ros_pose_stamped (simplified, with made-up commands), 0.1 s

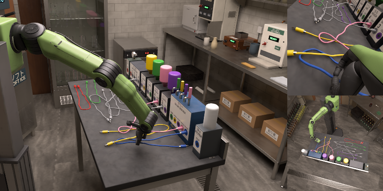R 111 -597 35, -4 18 -98, 100 0 -4, 0, tips 18 38 107, 19 53 108, 6 45 65, -10 42 57. Base. Camera -1051 -651 845, 91 2 -42, 4 -100 4
pose: {position: {x: 0.1109, y: -0.5969, z: 0.0353}, orientation: {x: -0.704, y: -0.704, z: -0.052, w: 0.078}}
gripper: {position: 0.0000}
thumb: {thumb_x: 0.0176, thumb_y: 0.0376, thumb_z: 0.1066}
index: {index_x: 0.0191, index_y: 0.0534, index_z: 0.1081}
middle: {middle_x: 0.0061, middle_y: 0.0448, middle_z: 0.0646}
ring: {ring_x: -0.0098, ring_y: 0.0420, ring_z: 0.0573}
base: {forward: 0.0000, left: 0.0000, turn_left: 0.000}

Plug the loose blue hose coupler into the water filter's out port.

pose: {position: {x: 0.0663, y: -0.5966, z: 0.0407}, orientation: {x: -0.673, y: -0.734, z: -0.059, w: 0.069}}
thumb: {thumb_x: 0.0178, thumb_y: 0.0418, thumb_z: 0.1045}
index: {index_x: 0.0192, index_y: 0.0494, index_z: 0.1059}
middle: {middle_x: 0.0061, middle_y: 0.0449, middle_z: 0.0647}
ring: {ring_x: -0.0098, ring_y: 0.0412, ring_z: 0.0580}
